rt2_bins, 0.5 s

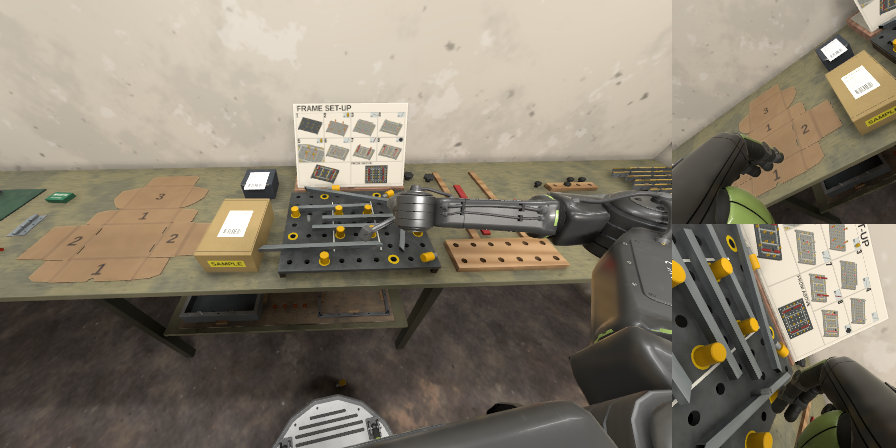R 498 -278 958, 12 -47 -87, 99 5 11, 32, tips 15 24 124, 24 70 126, 6 70 125, -10 40 66, -21 39 59. L 298 427 1181, 0 0 -100, -100 0 0, 96, tips 15 12 123, 21 -106 124, 4 -106 125, -13 -107 122, -28 -104 102. Base. Head -10 45. Camera 100 -14 1390, 70 -12 -71, -18 -98 0

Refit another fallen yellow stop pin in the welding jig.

0 130 129 127 128 128 128 171 128 128 128 128 128 128 128 128 128 128 128 128 128 128 128 130 130 127 128 128 128 0 128 128 128 128 128 128 128 128 128 128 128 128 128 128 128 104 106 127 128 128
